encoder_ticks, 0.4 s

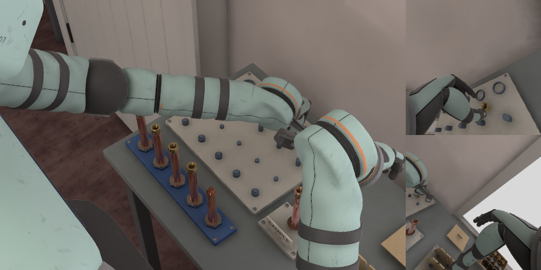R joints 31 13 -18 121 62 -142 86, 449 -131 269, 0 0 -100, 100 0 0, 81, tips 13 -10 103, 18 89 104, 3 90 105. L joints 46 12 -45 53 26 -78 96, 583 127 41, 0 0 -100, -90 -43 0, 17, tips 13 -19 104, 13 -59 105, 6 -36 62. Torso joints 376. Base. Camera 2 -404 998, 35 52 -78, 80 -61 -4
2400,2195,1842,3424,2757,427,3029,81,13,-10,103,18,89,104,3,90,105,2570,2184,1538,2653,2346,1164,3136,17,13,-19,104,13,-59,105,6,-36,62,376,0,0,2048

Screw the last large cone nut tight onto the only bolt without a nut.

2400,2196,1842,3424,2756,429,3028,81,13,-10,103,18,89,104,3,90,105,2566,2234,1490,2689,2392,1256,3016,17,13,-19,104,13,-59,105,6,-37,62,376,0,0,2048
